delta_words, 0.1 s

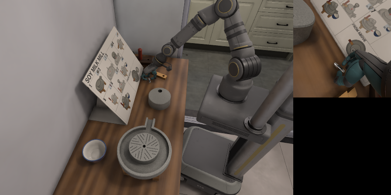R 6 760 797, 0 100 -1, -99 0 -15, 11, tips 14 23 90, 15 56 90, 5 36 61. Base. Camera 761, -1 75 66, 100 1 0

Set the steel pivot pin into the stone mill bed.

R left 1 up 1 away 9 tipnear 2 ccw 1 open 1t500500500i500502501m500500502 B500500500
